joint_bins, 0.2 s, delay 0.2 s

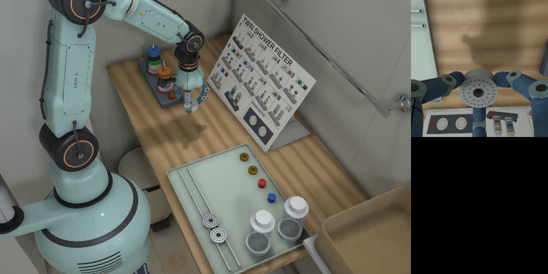R joints 70 12 119 9 46 -53, 131 -375 1013, -1 -1 -100, 92 -40 -1, 42, tips 0 -30 146, 24 14 146, -25 15 146. Torso joints 278. Base. Camera -811 -107 1950, 63 -22 -75, -32 -95 1

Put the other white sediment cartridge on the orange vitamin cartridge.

109 132 112 125 138 150 49 128 128 128 128 128 128 128 128 128 128 128 128 128
